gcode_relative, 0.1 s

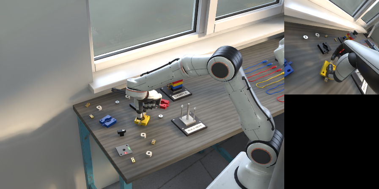R 659 -1 17, 0 -1 -100, 34 -94 2, 10, tips 26 44 155, 26 86 157, 9 64 89, -15 61 79, -31 60 72. Base. Camera -245 1021 1128, 54 -60 -59, -74 -67 0

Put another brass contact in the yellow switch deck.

G91 G1 X0.0 Y0.0 Z0.0 A0.0 B0.0 C0.0 S0.0
